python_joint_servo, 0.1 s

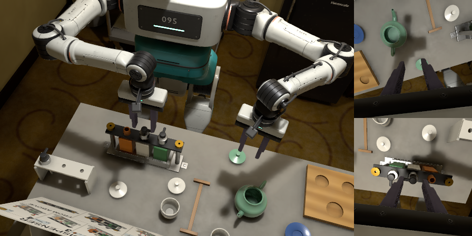R joints 96 14 -81 92 -84 100 -98, 430 -9 184, 0 0 -100, -5 -100 0, 48. L joints 101 62 -88 104 98 -100 -151, 440 320 182, 0 0 -100, -24 -97 0, 42. Torso joints 328. Base. Camera 1049 179 1110, -58 -8 -81, -21 98 5
right.servo_j([1.678, 0.240, -1.418, 1.598, -1.458, 1.742, -1.711])
right.gripper.move(0.048)
left.servo_j([1.770, 1.085, -1.541, 1.813, 1.714, -1.745, -2.638])
left.gripper.move(0.042)
torso.move(0.328)
base.move(0.000, 0.000, 0.000)

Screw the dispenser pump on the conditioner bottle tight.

right.servo_j([1.663, 0.236, -1.400, 1.596, -1.471, 1.759, -2.216])
